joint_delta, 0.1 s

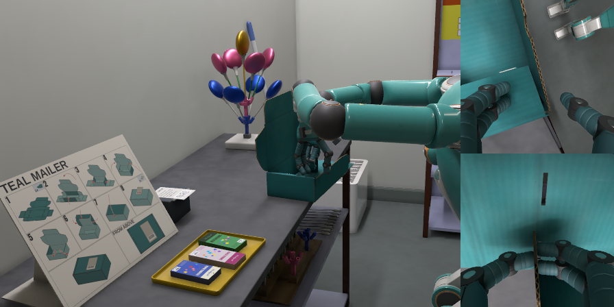R joints 100 55 -63 103 77 -88 -19, 551 -114 23, 18 4 -98, 4 100 5, 0, tips 0 -10 129, 12 5 130, -12 5 130. L joints 115 51 -71 95 103 -102 45, 484 98 93, -16 10 -98, -88 43 19, 63, tips 0 38 146, 12 -42 148, -12 -42 149. Torso joints 367. Base. Camera 140 1588 593, 37 -89 -28, -93 -37 -6

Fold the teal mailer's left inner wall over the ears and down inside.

R497497498493500503496500t500516492i500483486m500484487 L530482452451521492391501t500500500i500500500m500499501 B500500500
